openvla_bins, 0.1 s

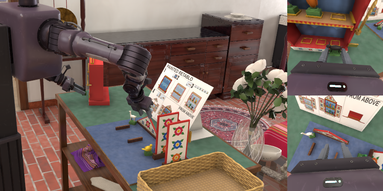R 8 88 1651, 27 64 72, 81 25 -53, 40. L -352 -24 2063, 83 46 30, 13 37 -92, 40. Base. Camera 825, 4 -93 -37

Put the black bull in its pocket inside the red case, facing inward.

128 128 128 128 128 128 93 133 130 129 128 128 128 71 128 128 128
